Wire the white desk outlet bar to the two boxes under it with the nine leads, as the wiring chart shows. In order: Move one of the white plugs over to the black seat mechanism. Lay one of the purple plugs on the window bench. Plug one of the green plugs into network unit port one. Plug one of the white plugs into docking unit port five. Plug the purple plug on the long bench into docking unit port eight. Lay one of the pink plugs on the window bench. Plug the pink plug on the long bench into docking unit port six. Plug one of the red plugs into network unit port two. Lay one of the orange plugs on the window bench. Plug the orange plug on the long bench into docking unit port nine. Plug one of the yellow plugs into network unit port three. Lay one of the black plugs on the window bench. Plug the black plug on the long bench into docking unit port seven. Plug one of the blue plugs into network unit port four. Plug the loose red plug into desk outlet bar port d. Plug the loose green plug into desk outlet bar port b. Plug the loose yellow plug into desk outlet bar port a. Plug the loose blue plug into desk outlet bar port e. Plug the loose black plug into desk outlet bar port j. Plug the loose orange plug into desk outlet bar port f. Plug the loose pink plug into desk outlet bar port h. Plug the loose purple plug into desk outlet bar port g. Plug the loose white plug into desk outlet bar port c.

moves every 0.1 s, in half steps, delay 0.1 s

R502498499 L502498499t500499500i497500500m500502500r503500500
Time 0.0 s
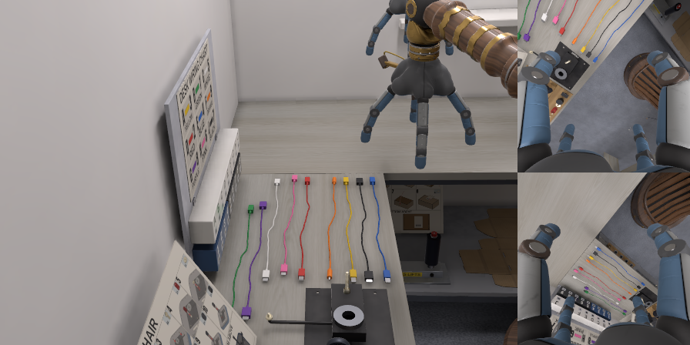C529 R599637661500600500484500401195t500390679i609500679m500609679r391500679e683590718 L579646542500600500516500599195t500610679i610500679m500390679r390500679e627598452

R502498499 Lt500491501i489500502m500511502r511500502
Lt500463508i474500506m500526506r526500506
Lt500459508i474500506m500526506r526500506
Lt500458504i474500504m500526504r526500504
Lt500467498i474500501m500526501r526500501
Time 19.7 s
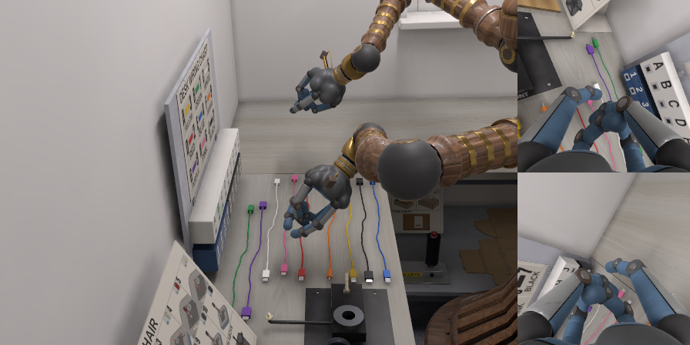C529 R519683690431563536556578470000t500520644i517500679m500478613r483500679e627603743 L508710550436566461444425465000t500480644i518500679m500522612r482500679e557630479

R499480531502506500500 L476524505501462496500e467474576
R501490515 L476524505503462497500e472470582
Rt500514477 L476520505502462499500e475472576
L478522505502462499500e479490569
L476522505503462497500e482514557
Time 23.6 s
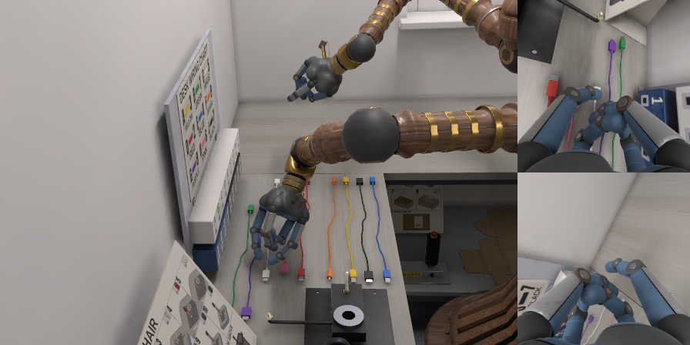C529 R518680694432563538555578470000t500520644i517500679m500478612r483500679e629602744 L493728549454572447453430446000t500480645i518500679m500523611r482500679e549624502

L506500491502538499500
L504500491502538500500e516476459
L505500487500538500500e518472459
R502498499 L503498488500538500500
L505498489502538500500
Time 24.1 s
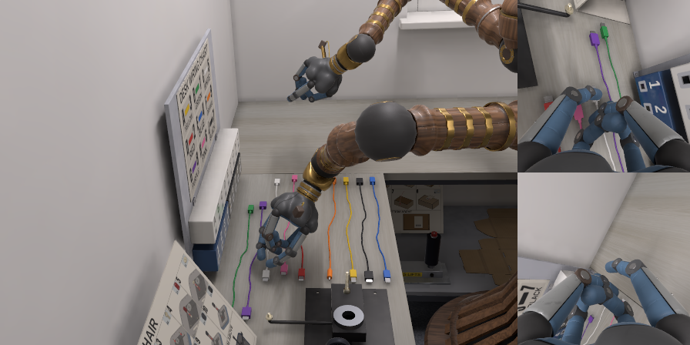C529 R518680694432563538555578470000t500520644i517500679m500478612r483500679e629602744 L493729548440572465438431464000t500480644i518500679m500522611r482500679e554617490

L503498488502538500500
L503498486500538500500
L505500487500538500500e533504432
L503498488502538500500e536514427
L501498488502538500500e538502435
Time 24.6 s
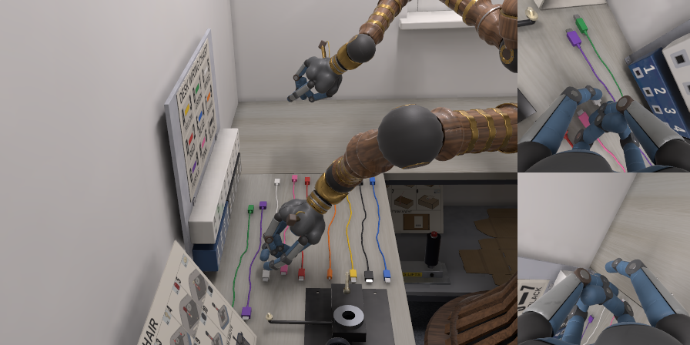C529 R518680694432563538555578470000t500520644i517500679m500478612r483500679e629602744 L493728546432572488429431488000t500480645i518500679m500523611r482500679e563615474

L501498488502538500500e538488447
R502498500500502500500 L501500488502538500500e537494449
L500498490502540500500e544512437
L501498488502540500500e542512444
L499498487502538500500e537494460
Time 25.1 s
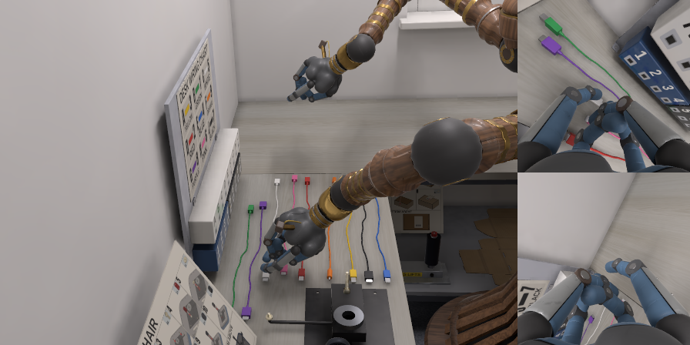C529 R518680694432563538555578469000t500520645i517500679m500478611r483500679e629602743 L493729544432572513429431515000t500479644i518500679m500522611r482500679e574614458

L498496489502538500500
L498498489502538500500
L499498487500538500500
L499498487500538500500
L498498489502538499500
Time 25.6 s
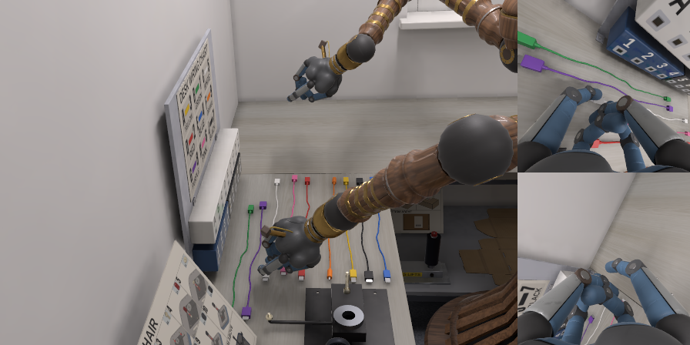C529 R518680694432563538554578469000t500520643i517500679m500478611r483500679e629602743 L493728542441572537439431539000t500480644i518500679m500523611r482500679e580608453

L498498489502538499500
L497498489500538500500
L496498491500538500500
L498498491500538500500
L498498491500540500500
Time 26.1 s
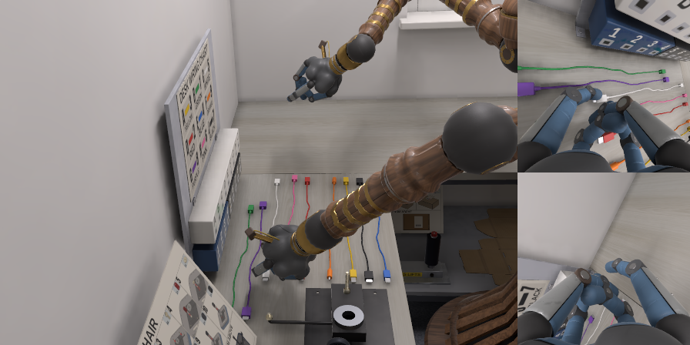C529 R518680694432563538555578469000t500520645i517500679m500477611r483500679e629602743 L492728540460572557459431559000t500479644i518500679m500522611r482500679e581604454

L496498491500538500500
L496498493502538499500
L498498493502538499500e482532506
L498498493500538500500e484546498
L498500493500538500500e484556496
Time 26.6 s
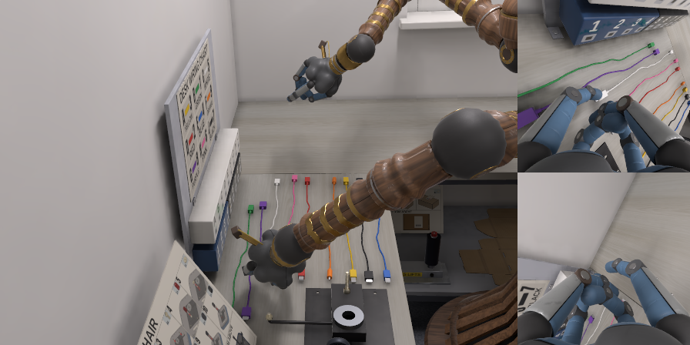C529 R518680694432563538555578469000t500521644i517500679m500478611r483500679e629602743 L492728538481572567480430569000t500479643i518500679m500522611r482500679e577610456

L496500493500538500500
L495498495500536500500
L497496497500534500500
L498498500500526500500e477536517
L500498500500516500500
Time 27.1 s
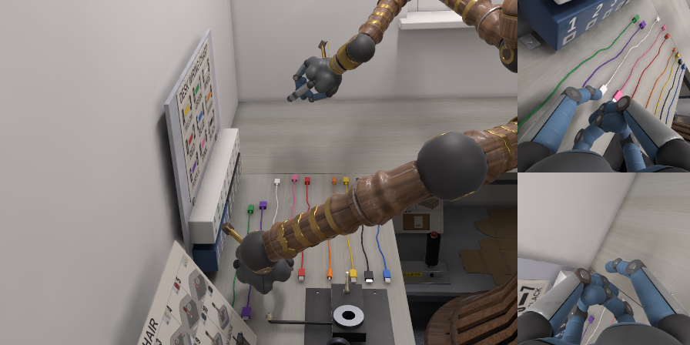C529 R518680694432563538555578469000t500520645i517500679m500477611r483500679e629602743 L491728537503572570503430572000t500479644i518500679m500523611r482500679e572620458

hold
hold
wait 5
Li502500500r498500500
hold
hold
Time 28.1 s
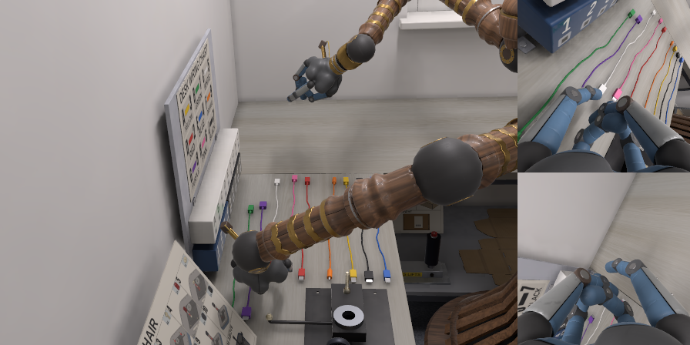C529 R518680694432563538555578469000t500520644i517500679m500477611r483500679e629602743 L492729536505572569505430572000t500479645i519500679m500523611r481500679e571621459

hold
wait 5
L501504506
L501510515500502500500
L500520527
L498526533
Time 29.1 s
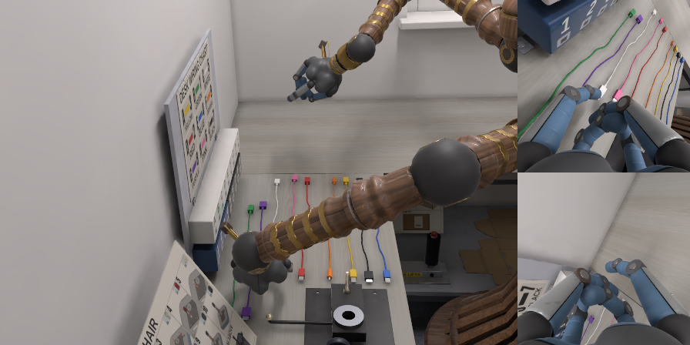C529 R518680694432563538554578469000t500520644i517500679m500477611r483500679e629602743 L491730538506572569506430572000t500479644i520500679m500523611r480500679e570623460

L500528527
L501526515
L502522507
L503514503
L502508500i501498500r499498500
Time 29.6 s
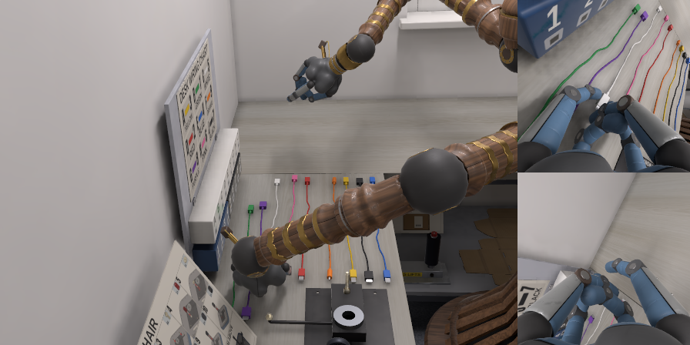C529 R518680694432563538554578469000t500521644i517500679m500477611r483500679e629602743 L491737543506572570506430571000t500480644i519502679m500523610r481502679e568628462

Li502495501r498495501
Li503492501r497493501
Li505489502r496490502
Li489492499r511493499
Li480496489r520496489
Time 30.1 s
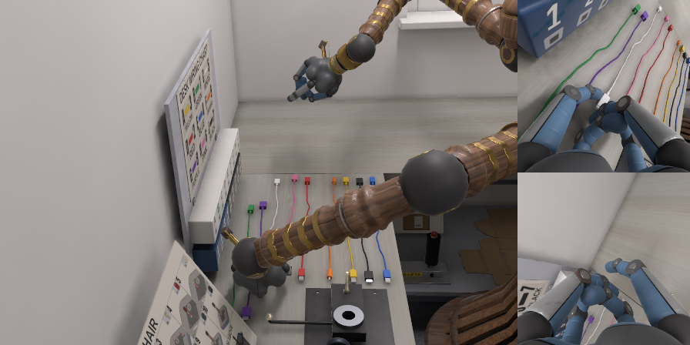C529 R518680694432563538554578469000t500521643i517500679m500478611r483500679e629602743 L491737544506571570506430571000t500479644i518501678m500523610r481501678e567628463

Lr519497489
Li485496489r515496489
Li486495491r514495491
hold
Li487495492
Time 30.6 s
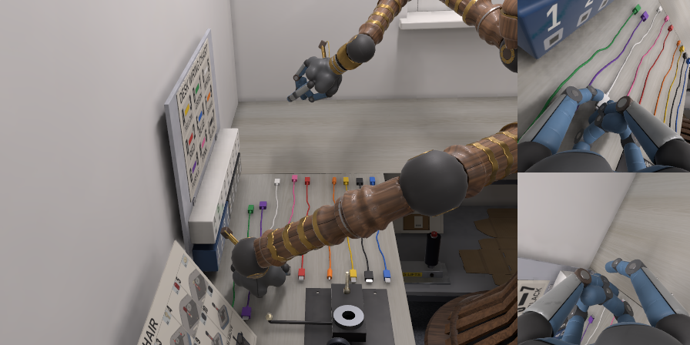C529 R518680694432563538554578469000t500520644i517500679m500477611r483500679e629602743 L491737544506571570506430571000t500479644i515502677m500523610r484502677e567628463

hold
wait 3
L503492497
L505482495498496501500
L505476495500488502500
L508474494500480500500
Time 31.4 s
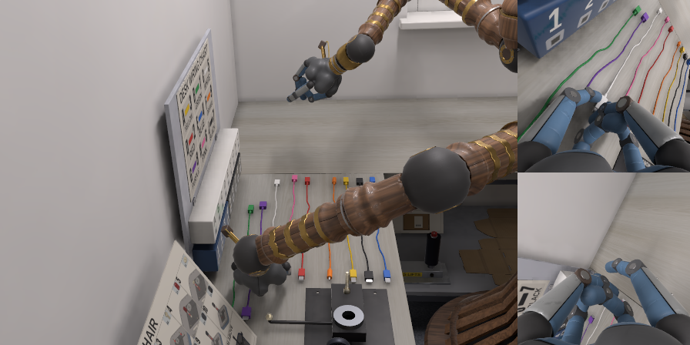C529 R518680694432563538555578469000t500521644i517500679m500477611r483500679e629602743 L491735543503572570503430572000t500479644i515497677m500523611r484497677e569625460

L508478492500474500500
L508480492500468500500
L508484492500466500500
L508484492500468500500
L508484492500468500500
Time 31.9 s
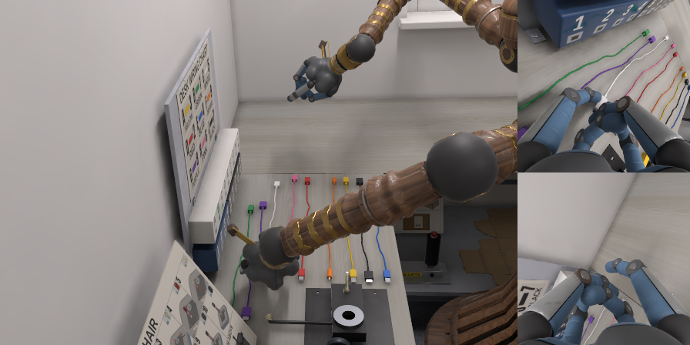C529 R518680694432563538554578469000t500521643i517500679m500477611r483500679e629602743 L492730541483572567482431570000t500479643i515496677m500522611r484496677e577615454

L508482492500466500500
L508482492500466500500
L510484494500468500500
L510486492500466502500
L508486492500462502500
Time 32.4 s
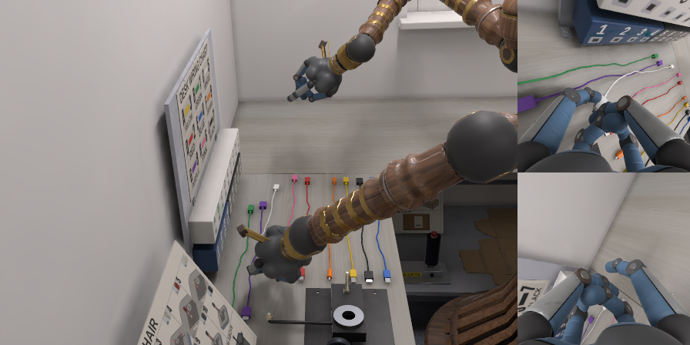C529 R518680694432563538554578469000t500521644i517500679m500477611r483500679e629602743 L493726538462572558461431561000t500479644i515496677m500523610r484496677e583605452

L508490492500462500500
L508494494500464500500
L507498496500466500500
L507500496500466500500e490490514
L506502493500466500500
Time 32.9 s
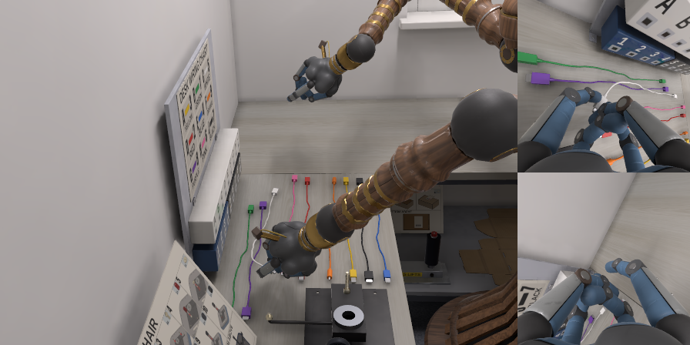C529 R518680694432563538555578469000t500521643i517500679m500477611r483500679e629602743 L494725536445572543443430543000t500479644i515496677m500523610r484496677e583598454

L506500493500466502500e489504510
L507500496500468502500e488512505
L507500496498468500500e490522500
L505500495498466500500e489532495
L506502493500466500500e489538493
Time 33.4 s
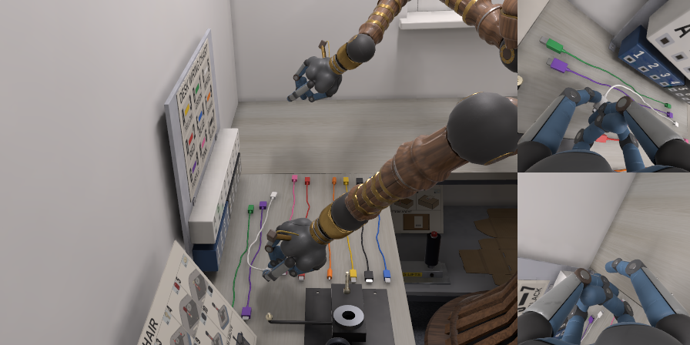C529 R518680694432563538555578469000t500521645i517500679m500477610r483500679e629602743 L495726533434572523432431524000t500479643i515496677m500523610r484496677e582602454

L505500495500466500500e483532504
L503500495500468500500
L503500497500468502500
L503500497500466502500
L505502497498466500500
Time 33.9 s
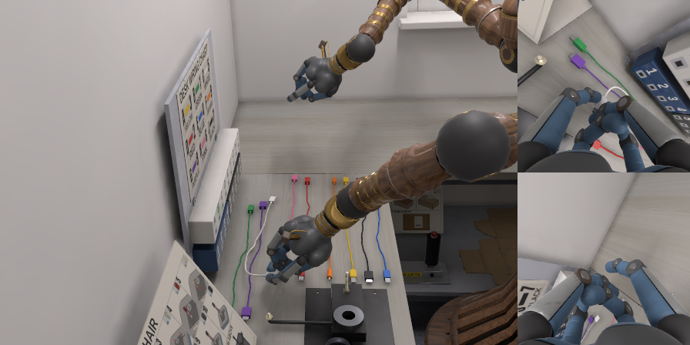C529 R518680694432563538555578469000t500521644i517500679m500477611r483500679e629602743 L495726531430572502428430501000t500479643i515496677m500523610r484496677e577609456

L503502495498466500500
L503500495500466500500
L503498495500468500500
L503500497498468500500
L501500496498466500500
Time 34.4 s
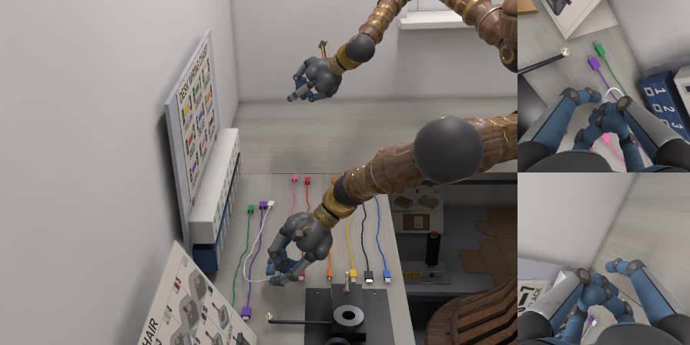C529 R518680694432563538554578469000t500521644i517500679m500477610r483500679e629602743 L496727528434572480431431479000t500479644i515496677m500523610r484496677e570614463

L501500494500466502500
L501500494500466502500e468520539
L501502494498466500500
L501500494498466500500
L501500494500466500500
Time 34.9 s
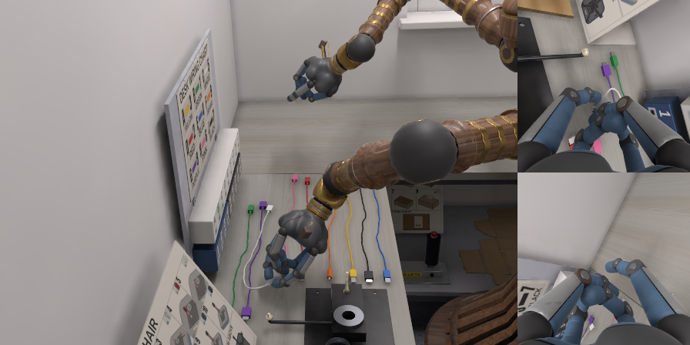C529 R518680694432563538554578469000t500521644i517500679m500477611r483500679e629602743 L497727526443572460441430458000t500479643i515496677m500523610r484496677e563619471

L501500494500468500500
R502498499 L501500494498468500500
L500500492498466500500
L499500494500466500500
L500500492500466500500e483520529
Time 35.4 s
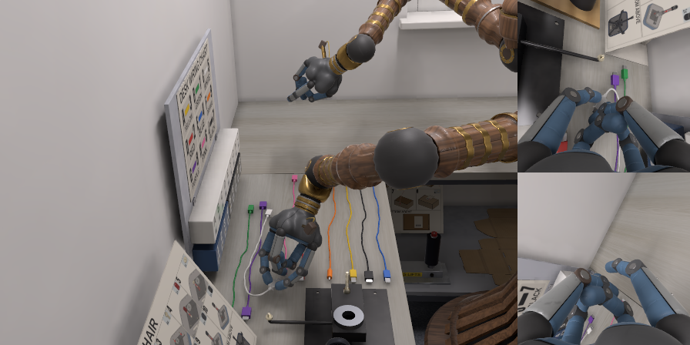C529 R518680694432563538555578469000t500521643i517500679m500477611r483500679e629602743 L497728524459572444457431442000t500479643i515496677m500523610r484496677e558625478

L500502492500468500500
L500500492500468500500
L500502492498468500500
L500508492498470500500
L499518494500476502500
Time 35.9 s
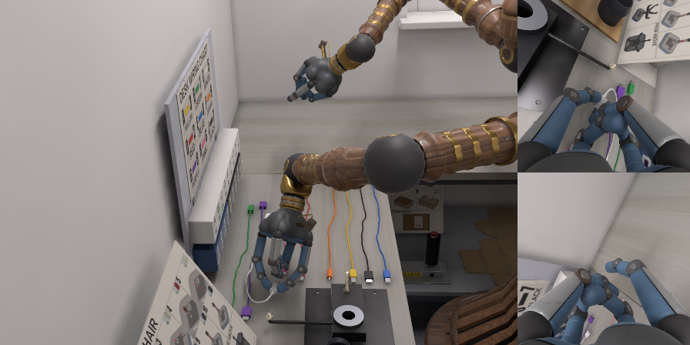C529 R518680694432563538554578469000t500521644i517500679m500477610r483500679e629602743 L497729521477572434476431432000t500479644i515496677m500523610r484496677e555631484

L501524496500484502500
L501528496500492500500
L501528496e493522513
L502522499e493516511
L502514500e496510509
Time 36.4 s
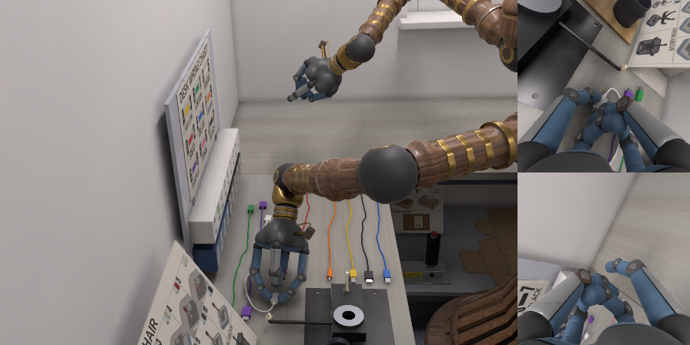C529 R518680694432563538554578469000t500521643i517500679m500477611r483500679e628602743 L497736521482572433482430431000t500479644i515496677m500523610r484496677e553637486

hold
hold
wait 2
Li509500500r491500500
Li511500500r489500500
Li511500500r489500500
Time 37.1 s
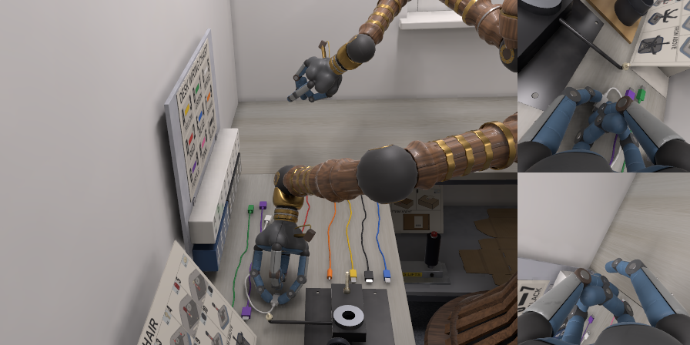C529 R518680694432563538555578469000t500521645i517500679m500477610r483500679e629602743 L497737521482572433482430431000t500479644i518498676m500523610r482498676e553637487

Li511499501r489499501
Li507498502r493498502
Li501497503r499498503
hold
Li490499499r510499499
